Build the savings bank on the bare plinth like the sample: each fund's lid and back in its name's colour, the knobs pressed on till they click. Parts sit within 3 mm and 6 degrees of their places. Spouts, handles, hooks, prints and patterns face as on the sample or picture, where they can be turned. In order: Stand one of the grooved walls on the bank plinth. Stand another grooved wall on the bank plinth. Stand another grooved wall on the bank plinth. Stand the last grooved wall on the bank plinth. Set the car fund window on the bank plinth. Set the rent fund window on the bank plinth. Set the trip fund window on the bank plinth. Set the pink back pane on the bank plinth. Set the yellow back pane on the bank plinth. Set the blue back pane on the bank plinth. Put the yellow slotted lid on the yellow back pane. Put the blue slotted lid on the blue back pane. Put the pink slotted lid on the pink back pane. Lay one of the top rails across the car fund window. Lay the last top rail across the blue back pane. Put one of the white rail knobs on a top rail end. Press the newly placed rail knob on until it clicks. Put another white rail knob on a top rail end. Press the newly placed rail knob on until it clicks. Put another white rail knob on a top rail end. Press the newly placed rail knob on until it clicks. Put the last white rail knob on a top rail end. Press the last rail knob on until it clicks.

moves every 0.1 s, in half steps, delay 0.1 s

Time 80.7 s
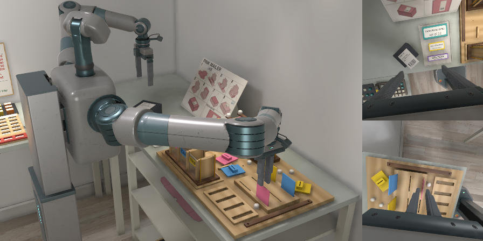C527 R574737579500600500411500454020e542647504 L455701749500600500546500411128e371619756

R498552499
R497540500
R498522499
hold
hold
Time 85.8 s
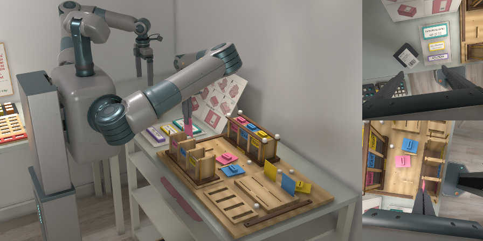C527 R506720669505599490412500453002e536625603 L455701749500600500546500411128e371619756

R502514494509500504500
R502518491511500506500
R503522490512500507500
R502526491511500506500
R500530493509500504500
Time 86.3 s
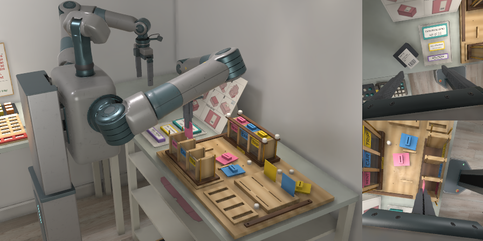C527 R507724669502600496411500454002e539628599 L455701749500600500546500411128e371619756

R499546494
R500562497
R500570497502500501500e506540512
R500568497e504540515
R500552497
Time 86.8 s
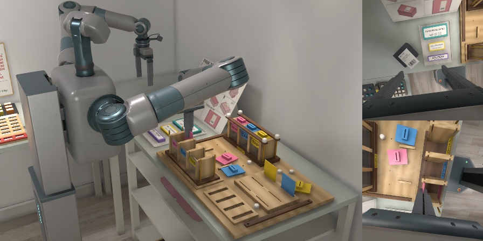C527 R507736668500600499411499454002e542635598 L455701749500600500546500411128e371619756

R498536496
hold
hold
hold
hold
R500500497500500500514
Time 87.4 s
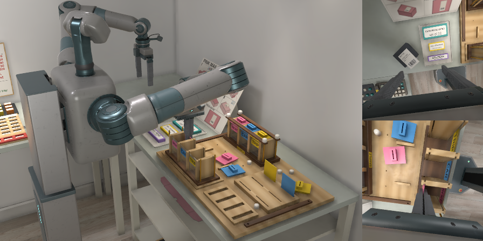C527 R507742668500600500411500454002e543640599 L455701749500600500546500411128e371619756

hold
hold
hold
R498492499500500500504
R498480499
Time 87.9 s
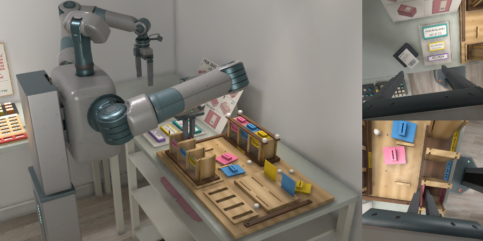C527 R507742668500600499411500454020e543640599 L455701749500600500546500411128e371619756

R498460499
R500440497
R505430494
R514436488
R535454473
